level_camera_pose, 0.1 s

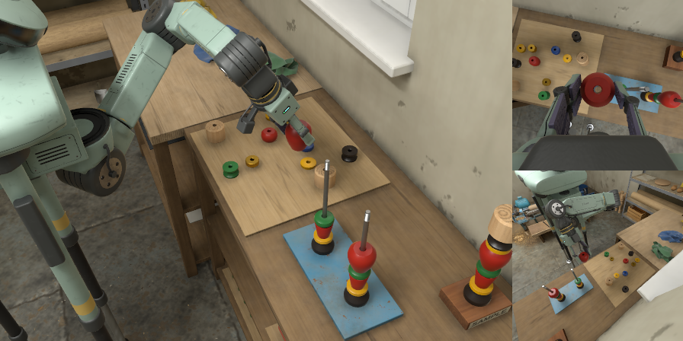R 48 644 806, 40 87 29, 57 1 -82, 54. Base. Camera 953, -4 68 73, 100 6 0
R512661452540587529557501418054 B500500500

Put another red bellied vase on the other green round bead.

R519654442544587524548500412045
